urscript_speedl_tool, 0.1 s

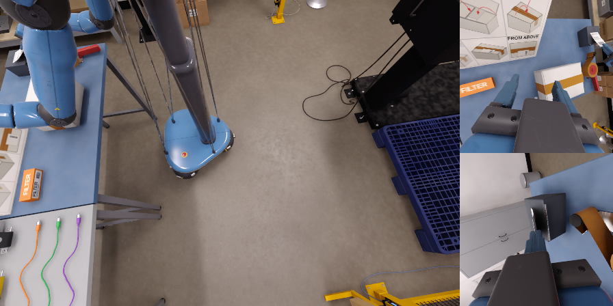R -1099 718 849, -85 51 -14, 50 86 9, 0. L -940 554 327, -41 84 36, 23 -28 93, 70. Base. Camera 1692, -3 94 33, 100 4 0

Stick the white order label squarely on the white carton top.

speedl(in_tool([-0.016, -0.174, -0.124, -0.25, -0.52, -0.20]), a=5) # right
rq_move(255) # right
speedl(in_tool([0.000, 0.000, 0.000, 0.00, 0.00, 0.00]), a=5) # left
rq_move(65) # left
set_base([0.000, 0.000, 0.00])
